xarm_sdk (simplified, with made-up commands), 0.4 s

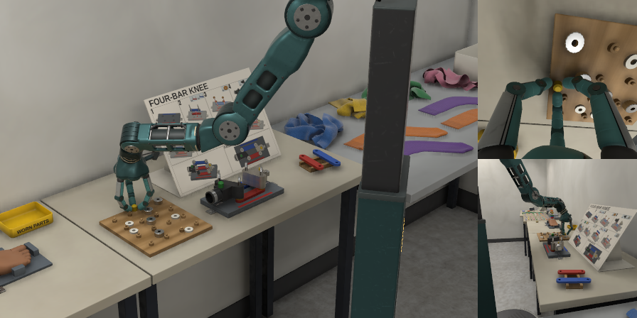R 558 -25 30, 0 0 -100, -55 84 0, 21, tips 0 -19 152, 16 9 152, -16 9 152. Base. Camera -185 1736 1052, 22 -88 -42, -97 -24 -1
arm.set_servo_cartesian([557.8, -25.2, 29.8, 179.9, -0.1, -146.7])
arm.set_gripper_position(120)
arm.move_thumb(0.0, -18.8, 152.4)
arm.move_index(16.4, 9.5, 152.1)
arm.move_middle(-16.0, 9.2, 152.1)
base.move(0.0, 0.0, 0.0)

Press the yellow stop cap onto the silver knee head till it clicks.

arm.set_servo_cartesian([557.8, -25.1, 29.8, 179.9, -0.1, -146.7])
arm.set_gripper_position(0)
arm.move_thumb(0.0, -11.5, 152.5)
arm.move_index(11.0, 6.6, 152.3)
arm.move_middle(-10.6, 6.4, 152.3)
base.move(0.1, 0.0, 0.0)
